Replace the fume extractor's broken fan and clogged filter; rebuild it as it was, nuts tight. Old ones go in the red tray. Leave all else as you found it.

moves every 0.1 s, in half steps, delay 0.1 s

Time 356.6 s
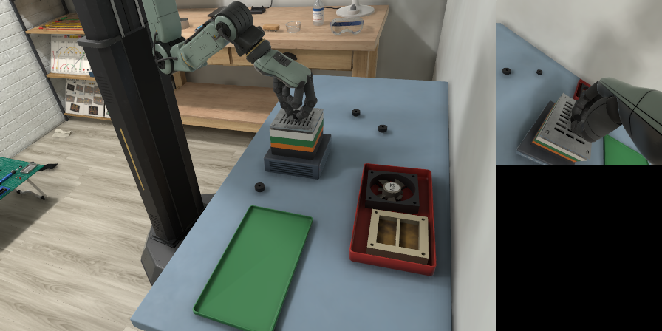C536 R517615461504600500589496455012t519541648i531572650m507572649r486552568e433593528

hold
R500502500
R500506500
R500506500i497490497
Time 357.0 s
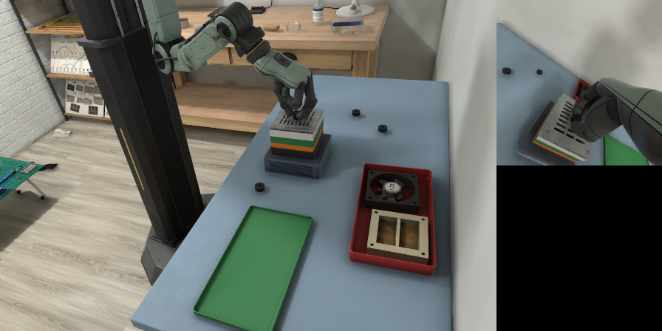C536 R517616461504600499589496455012t519541648i531572650m507572649r486552568e433593529

R500504500
R500502500
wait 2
Rt501508498i499495498m500497499
Rt501500500i500499500m500499500
R500498500t500499500i500501500m500501500
hold
R500496500t500500499i500501500m500501500
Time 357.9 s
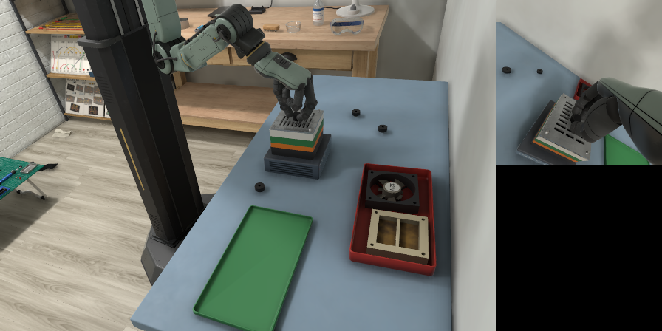C536 R517616461504600499589496455015t519539648i531574650m507573649r486552568e432593529

R500494500t500499500i500501500m500501500
R500490500t500496500i500505500m500505500r500500501
R500482500t500491501i500508500m500509500r500498505
R503474501r500497508
